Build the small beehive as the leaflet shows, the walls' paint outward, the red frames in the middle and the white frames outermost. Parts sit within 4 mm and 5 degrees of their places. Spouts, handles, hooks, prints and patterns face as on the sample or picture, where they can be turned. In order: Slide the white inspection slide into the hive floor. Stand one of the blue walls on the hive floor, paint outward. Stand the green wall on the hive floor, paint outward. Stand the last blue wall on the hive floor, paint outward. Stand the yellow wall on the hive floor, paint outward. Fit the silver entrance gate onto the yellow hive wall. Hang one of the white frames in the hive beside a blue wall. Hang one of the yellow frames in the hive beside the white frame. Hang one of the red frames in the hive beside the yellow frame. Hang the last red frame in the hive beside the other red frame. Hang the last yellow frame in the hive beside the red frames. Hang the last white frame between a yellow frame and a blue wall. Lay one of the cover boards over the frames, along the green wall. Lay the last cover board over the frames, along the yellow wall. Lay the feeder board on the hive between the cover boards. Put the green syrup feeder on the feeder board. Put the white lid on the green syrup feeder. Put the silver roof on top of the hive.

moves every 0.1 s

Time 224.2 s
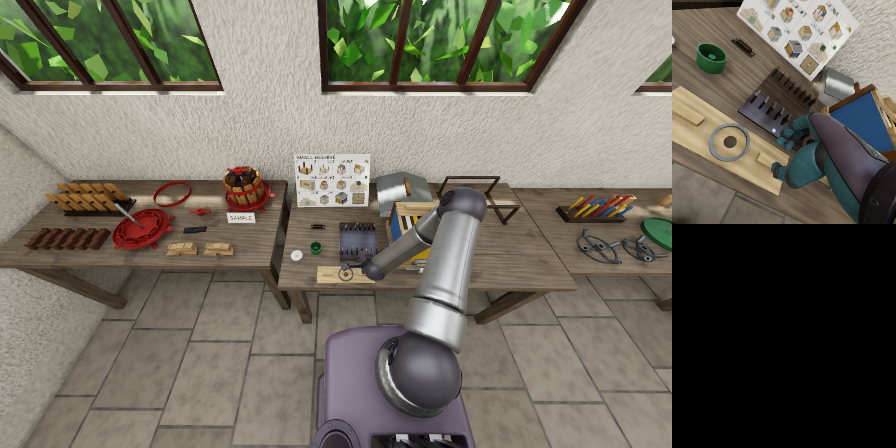C552 R533727369500600500500500600026t515526624i524567625m506568625r490540566l478539559e577597341 E500552

R499523499
R499526500
R500526500
R499526500
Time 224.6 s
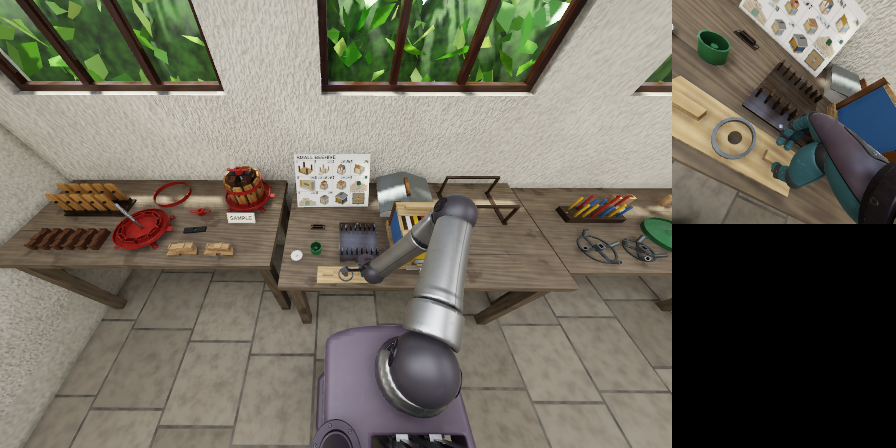C552 R532735369501600500500500600026t515526624i524567625m506568625r490540566l478539559e576605343 E500552

R500524500
R500521500501500501500
R500515499
Re503511499
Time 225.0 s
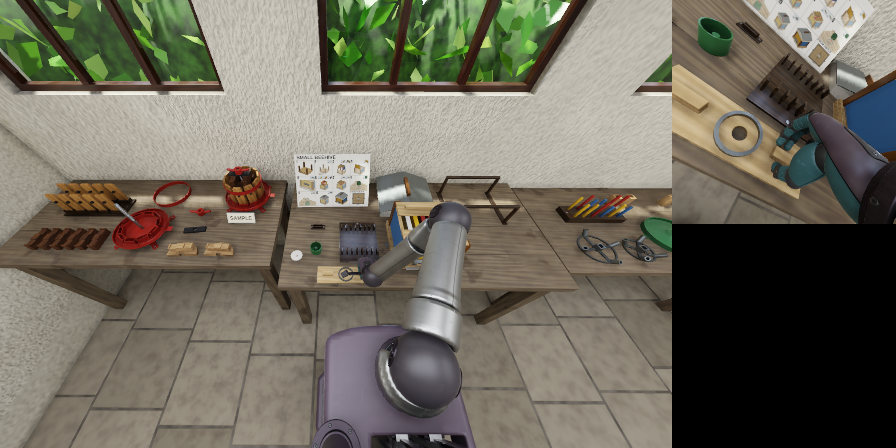C552 R532741369500600500500500600026t515526624i524567625m506568625r490540566l478539559e576612343 E500552

R500503499500500500500
hold
hold
hold
Rt500504500i500495500m500495500
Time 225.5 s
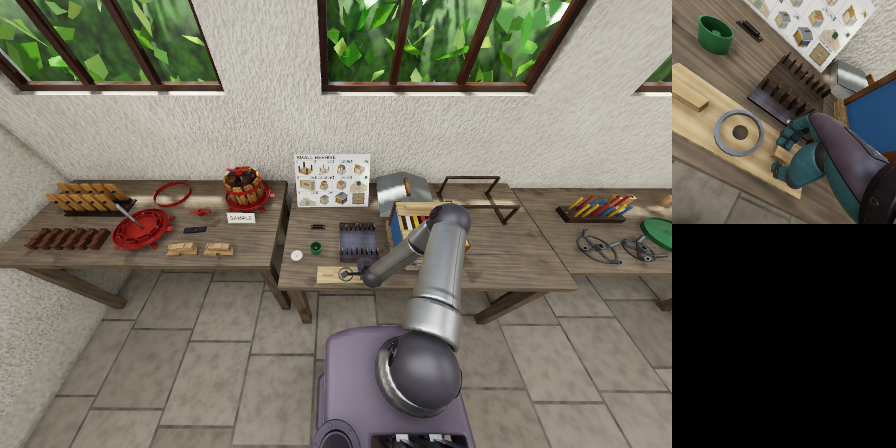C552 R532742369500600500500500600026t515526624i524567625m506568625r490540566l478539559e576613343 E500552

hold
Ri500495500m500495500
Rt500503500i500495500m500495500
Rt500503500i500495500m500495500
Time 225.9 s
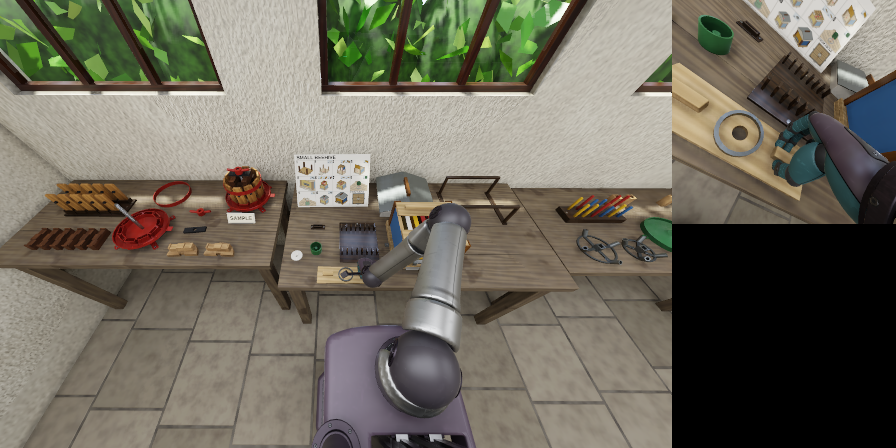C552 R532742369500600500500500600016t515530624i524561626m506561625r490540566l478539559e576613343 E500552

Rt500500501i500495500m500495500
Rt500504499i499497499m500498499
Rt502517494i498493497m500494496r500500498l501500498
Rt503528489i498489495m499490494r500500497
R500499499t503529488i498487495m499488494l501500497
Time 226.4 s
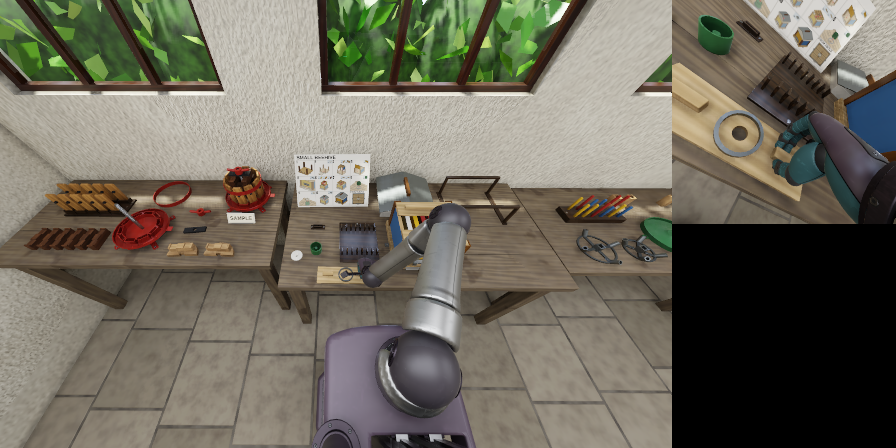C552 R532742369500600500500500600013t515532624i524560625m506560625r490540564l479539558e576613343 E500552

R500496499i498486495m499487494r500500497
R500491499r500500497l501500498
R501481499l501500498
R501470500i497485494r500500497l500500498e502471497
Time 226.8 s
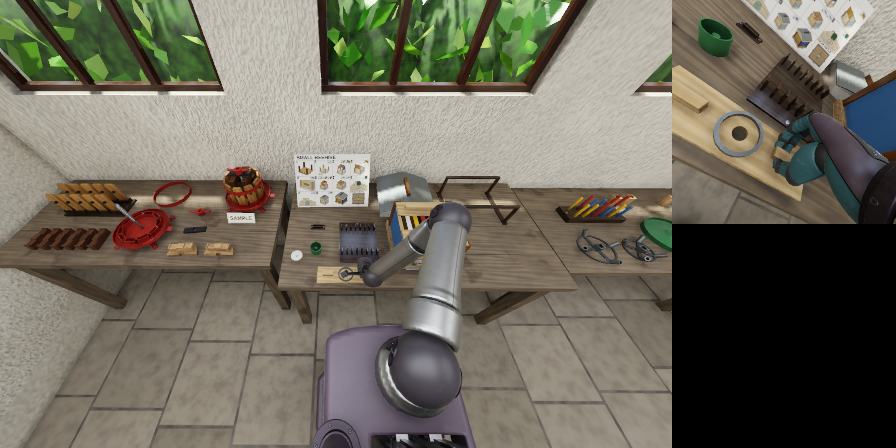C552 R532740369500600500500500600012t515532624i524560625m506560625r490540561l479539555e576611343 E500552

R501453500e504456493
R501439500r500501497l500500498
R503429501
R508425502
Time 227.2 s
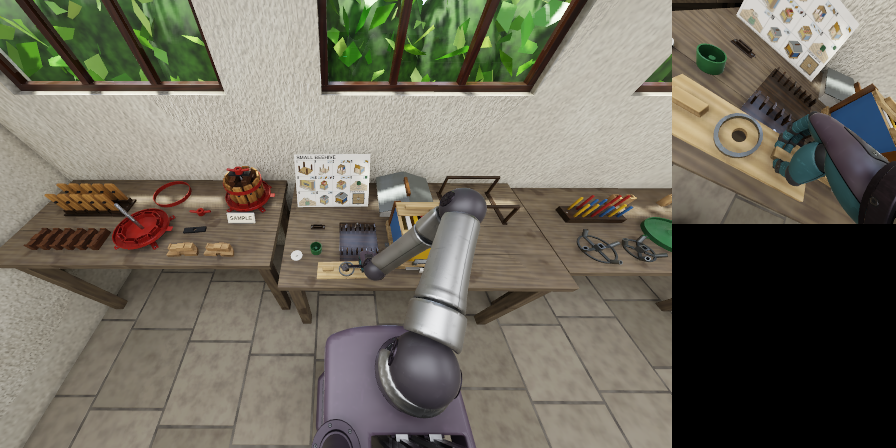C552 R532724369500600500500500600012t515532624i524560625m506559625r490540558l479539553e577595341 E500552

R516427506r500501498l500501499
R526430511500500501500e505426461
R538438516e511436456
R548446520r499501499l500501499
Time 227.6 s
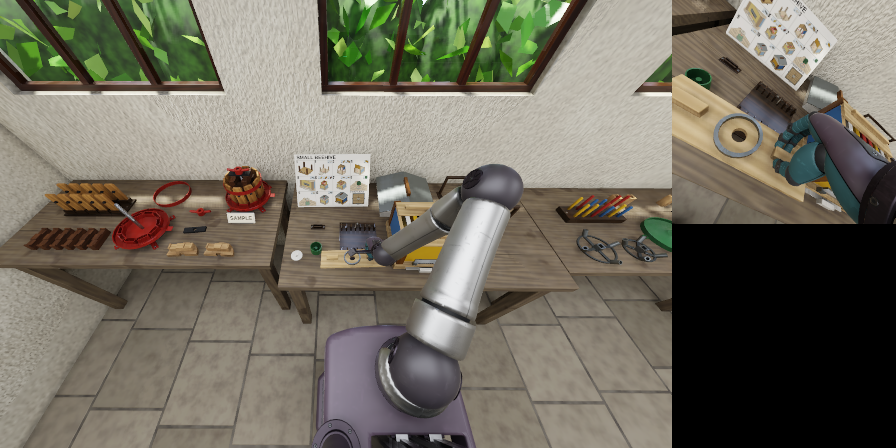C552 R539702372500600500500500600012t515532624i524560625m506559625r490541557l478540552e578571330 E500552

R556455524500500501500
R561462527500500502500
R564467528
R566471528
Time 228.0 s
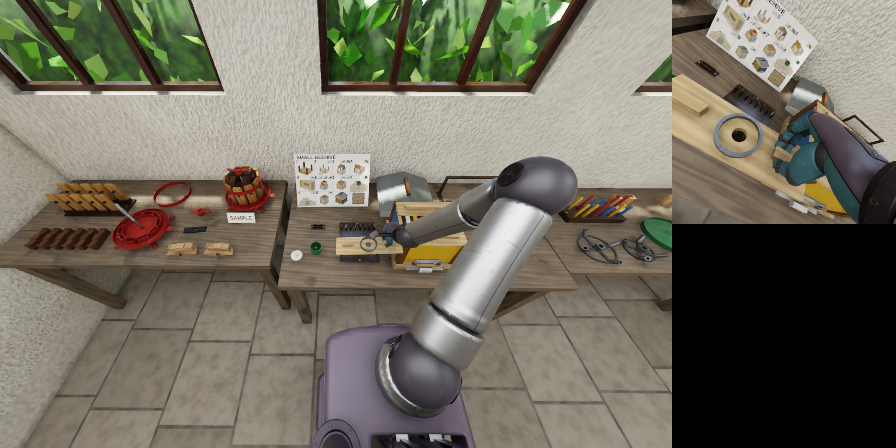C552 R556690381499600500500500600012t515532624i524560625m506559625r490542556l478541551e582560318 E500552

R568474529500500501500
R568477529
R569480530501500502500
R569484530
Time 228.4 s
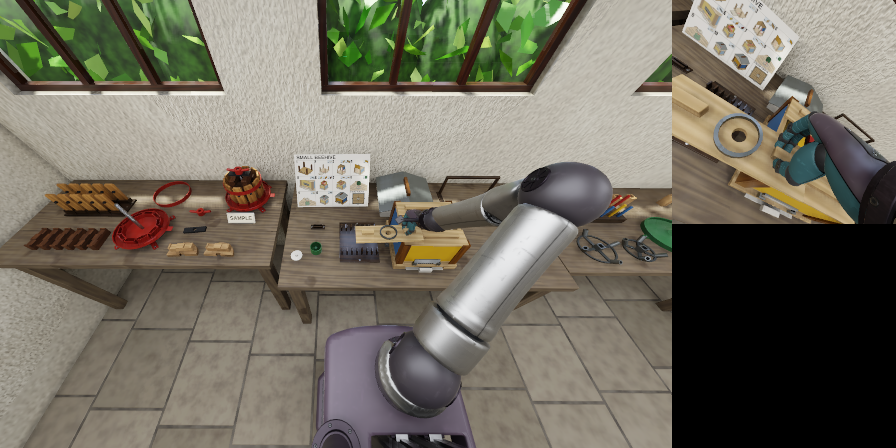C552 R577682390498600500500500600012t515532624i524560625m506559625r490542556l478541551e588558312 E500552

R570488530
R570492530
R570495531500500501500
R570497530
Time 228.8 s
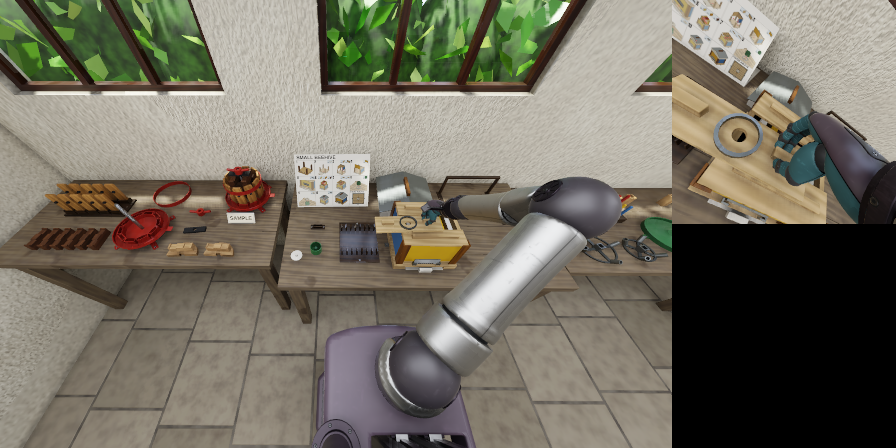C552 R599679400496600500500500600012t515532624i524560625m506559625r490542556l478541551e595565311 E500552

R570498530
R567498529501500501500e516539514
R558498525501500501500
R546498519
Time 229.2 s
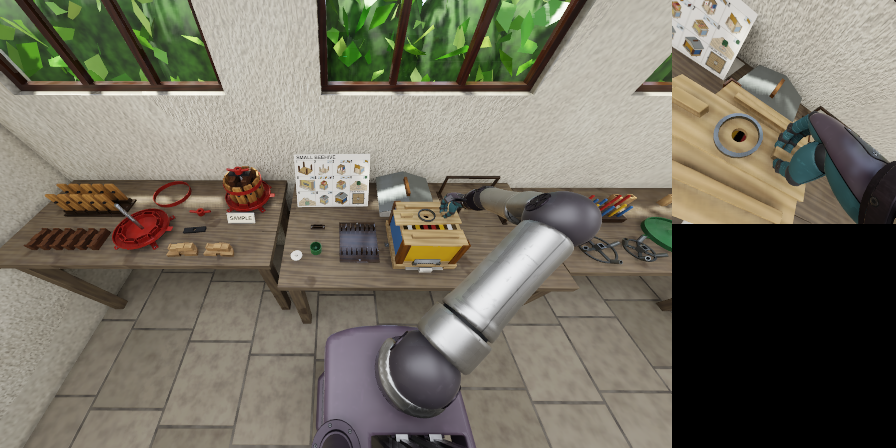C552 R620679409495600500500500600012t515532624i524560625m506559625r490542556l478541551e600576315 E500552

R528498512
hold
hold
hold
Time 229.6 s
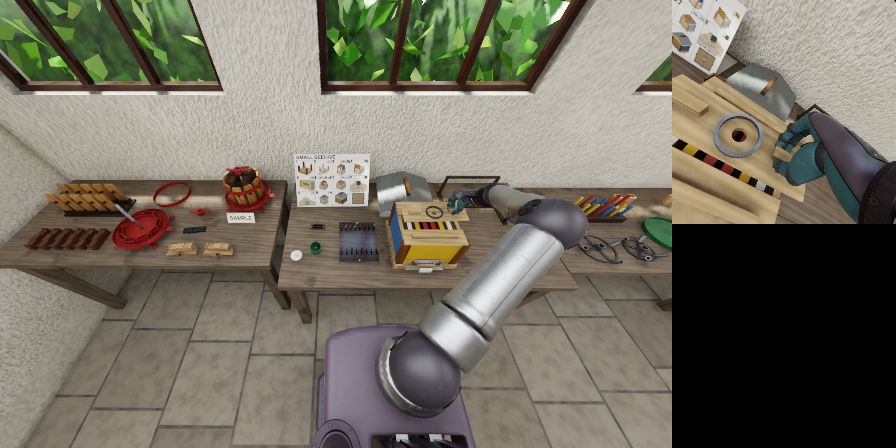C552 R627679413495600500500500600012t515532624i524560625m506559625r490542556l478541551e601581317 E500552

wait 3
R498498499
R497498500
hold
hold
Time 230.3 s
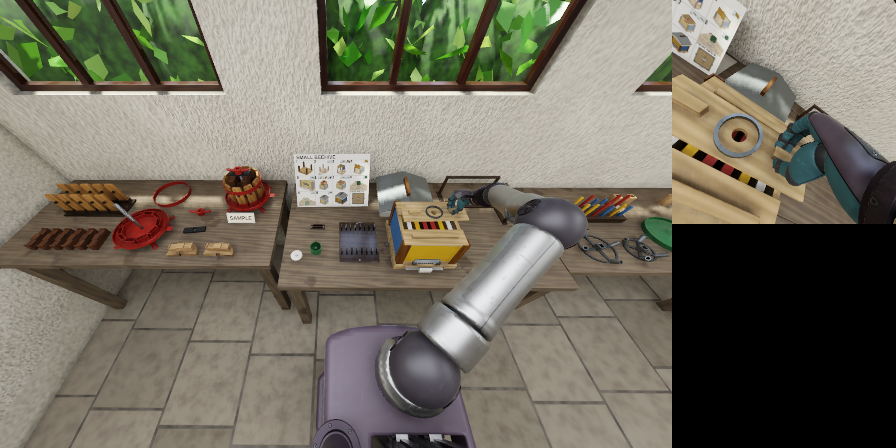C552 R627679413495600500500500600012t515532624i524560625m506559625r490542556l478541551e601581317 E500552

Rt502527489m500488495r500501500l500501500
hold
hold
Rl502498502
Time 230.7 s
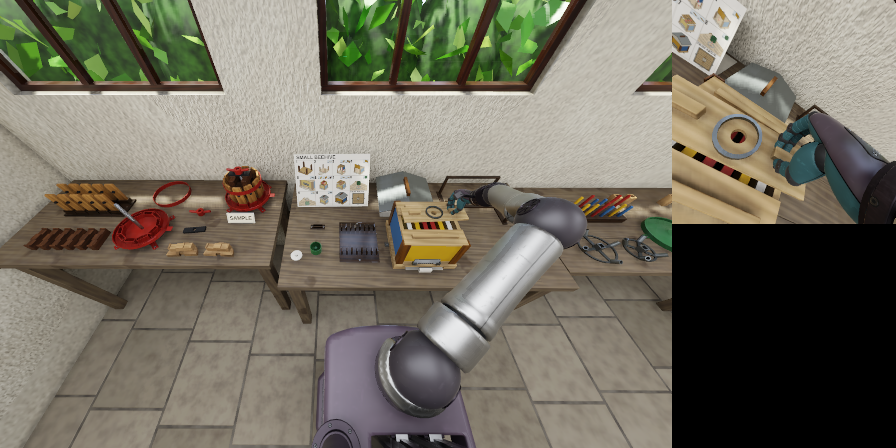C552 R627679413495600500500500600012t515532624i524559625m507560625r490543556l478542551e601581317 E500552

Rt503527489
hold
Rl501498502
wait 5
R500505498501500499500
R500512497502501497500
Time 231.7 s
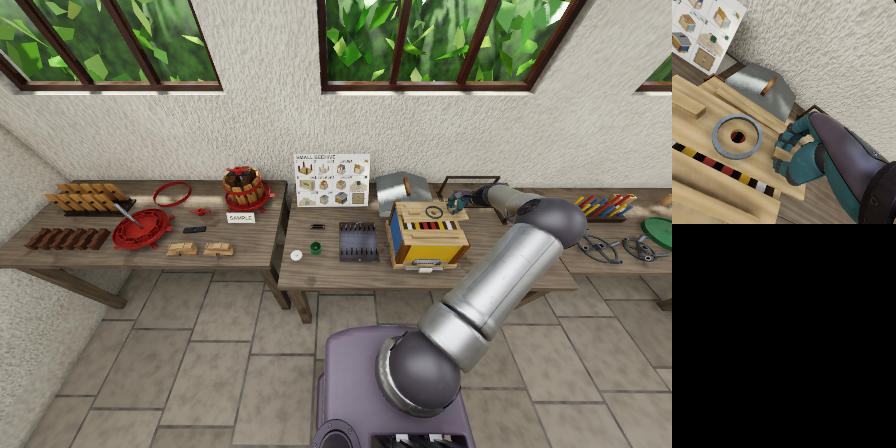C552 R627679413495600500500500600012t515532624i524559625m507560625r490543557l479538554e601581317 E500552

R500518497502502496500
R499520497502502496500
R499520498
R499520498
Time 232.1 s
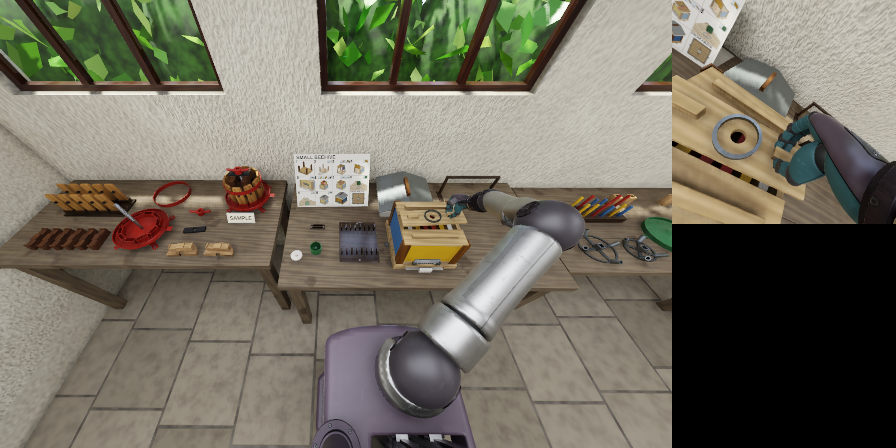C552 R627685413499600502502498600012t515532624i524559625m507560625r490543557l479538554e602583317 E500552

R499520498
R499520499
R499519499
R499518499
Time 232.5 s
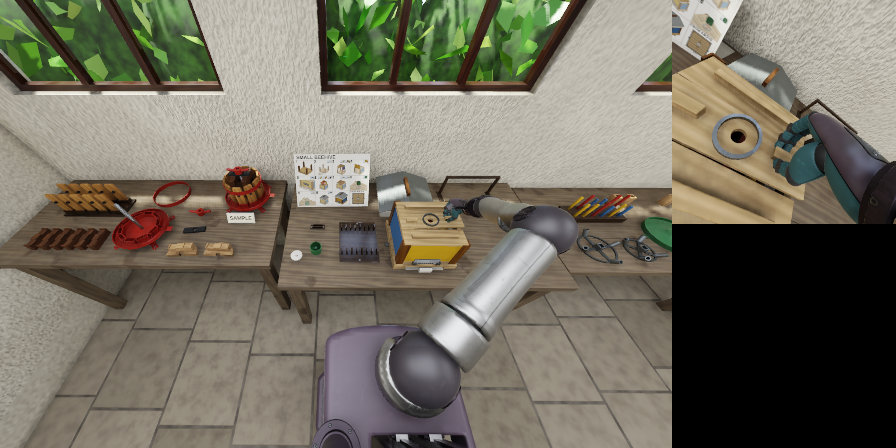C552 R627692412500600503502497600012t515532624i524559625m507560625r490543557l479538554e604588318 E500552

R499512499
hold
R499502499
hold
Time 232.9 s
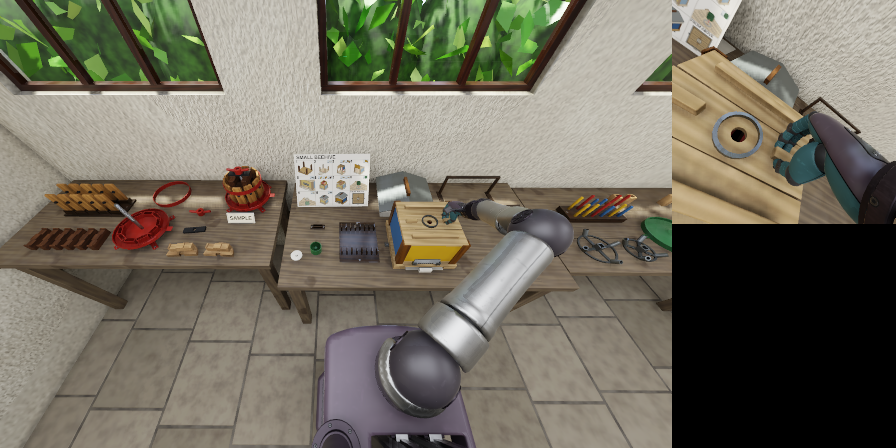C552 R627696413499600503502497600012t515533624i524559625m507560625r490543557l479538554e604591318 E500552

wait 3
Rt501514496i499492498m499494498
Rt501500500i500499500m500499500
Rt500498500i500502500m500502500
R499498499t500496500i500504500m500504500
R499490499t500491500i500512500m500511500r500499502l500500501
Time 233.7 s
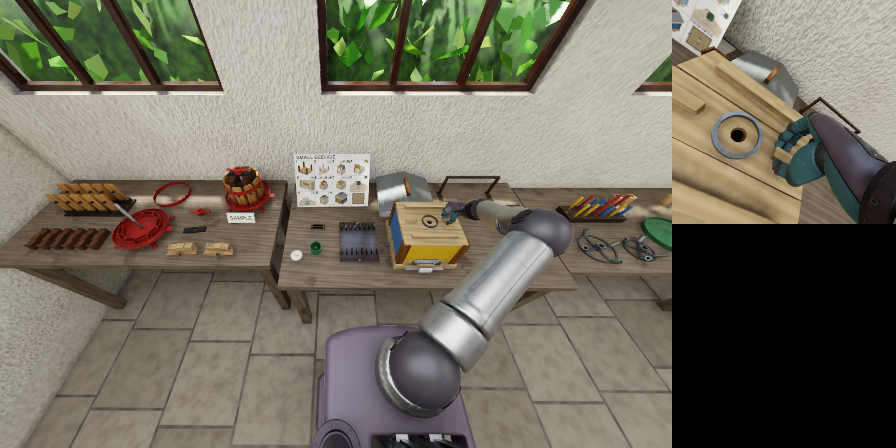C552 R627695413499600503502497600017t515530624i524561626m507562625r490543557l479538554e604591318 E500552

R499479499t500476500i499521500m500521500r500498504l500500503
R497464499t500475500i499523500m500524500r500499503
R492454498t500483500i500518500r500497504
R481456497r500499505l501500502
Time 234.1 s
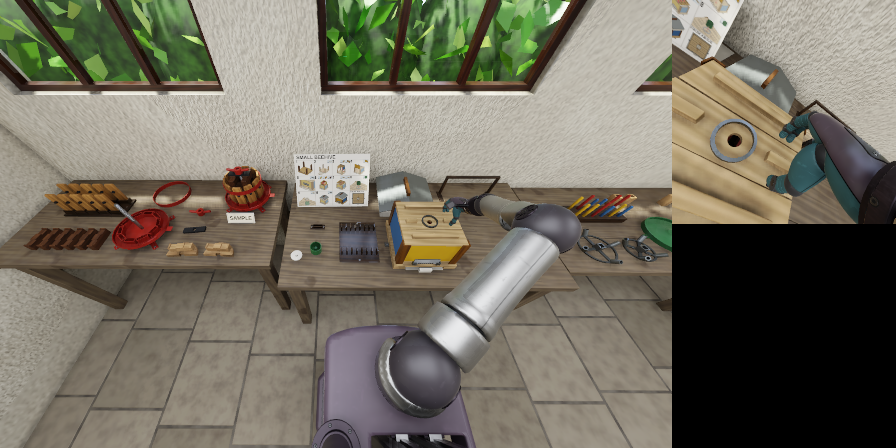C552 R627687412500600503502497600065t515506624i524586626m507586626r490541560l479538557e603584317 E500552

R468464497
R452481496r500501504
R440495496499499500500m499500500r500500502l500501501
R431506495
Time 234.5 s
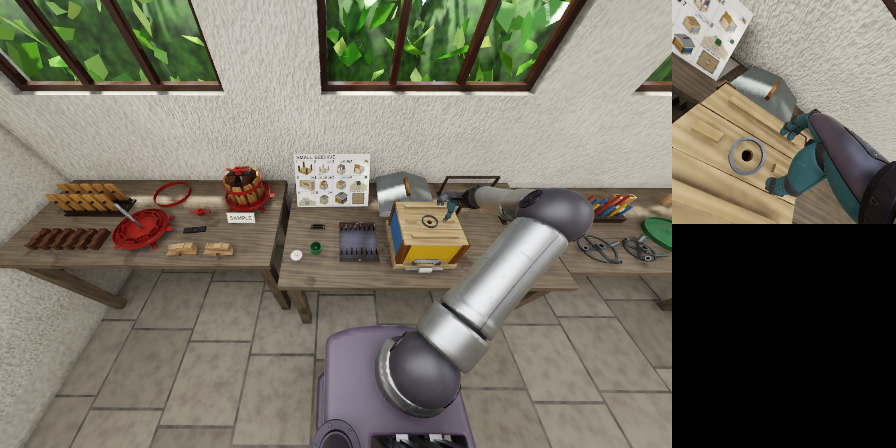C552 R615679412499600503502497600070t515504624i524589626m507589625r490540566l479538559e597573317 E500552

R427511494
R426513494l500500501
R425513493
R425513494
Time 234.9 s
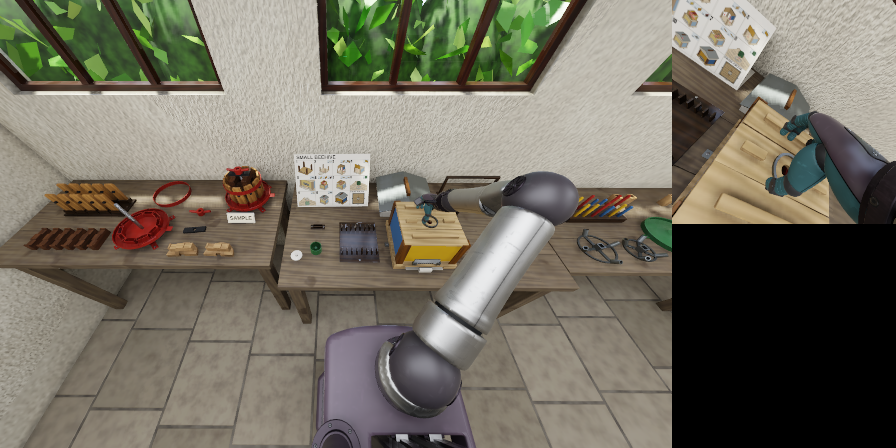C552 R592683410500600502501498600070t515504624i524589626m506589625r490540566l479539560e588568321 E500552

R425514494
R425514494499500499500
R425514494
R425514494
